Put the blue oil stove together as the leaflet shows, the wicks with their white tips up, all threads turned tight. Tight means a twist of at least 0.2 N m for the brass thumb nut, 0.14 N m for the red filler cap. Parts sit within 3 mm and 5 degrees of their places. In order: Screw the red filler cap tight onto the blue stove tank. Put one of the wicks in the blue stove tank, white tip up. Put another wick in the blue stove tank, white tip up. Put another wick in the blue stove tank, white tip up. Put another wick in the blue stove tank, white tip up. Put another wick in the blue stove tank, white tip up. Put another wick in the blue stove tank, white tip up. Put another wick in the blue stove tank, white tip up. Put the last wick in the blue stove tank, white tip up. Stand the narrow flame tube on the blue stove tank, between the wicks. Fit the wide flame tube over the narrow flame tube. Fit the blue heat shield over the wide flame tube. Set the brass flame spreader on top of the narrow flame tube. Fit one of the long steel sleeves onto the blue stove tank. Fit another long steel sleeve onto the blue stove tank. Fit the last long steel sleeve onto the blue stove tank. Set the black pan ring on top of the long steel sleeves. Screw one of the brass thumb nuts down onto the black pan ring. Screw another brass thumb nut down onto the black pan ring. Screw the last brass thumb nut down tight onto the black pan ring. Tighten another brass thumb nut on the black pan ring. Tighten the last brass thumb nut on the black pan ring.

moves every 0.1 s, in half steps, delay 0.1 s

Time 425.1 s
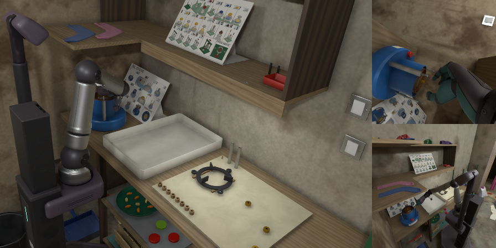C527 R411689681505547588400500506021t515522625i515571626m507543574r490540566l479539560e413617564

R620496451500532500500
R623498451501534501500
R621502449500536500500
R623504451500538500500
R623506451500538500500
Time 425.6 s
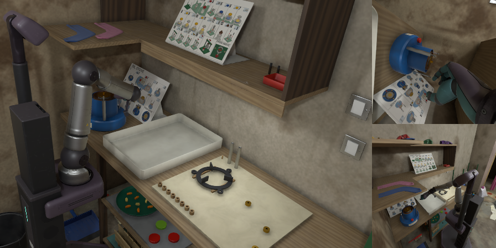C527 R438688671526547584405500530021t515522625i515571626m507543574r490540566l479539560e413616557

R623506454501540499500
R623508454501540499500
R622508452500542500500
R622510452500544500500
R622510452500544500500
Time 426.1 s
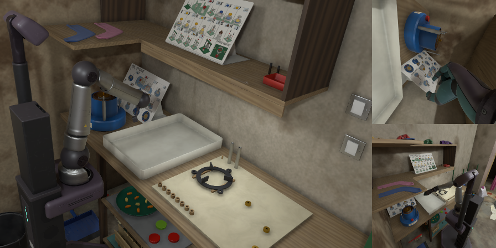C527 R465690661550547573417500556021t515522625i515571626m507543574r490540566l479539560e413615555

R623512454500544500500
R622512455500544500500
R624512455500546500500
R622512455500546497500
R623514454500544497500
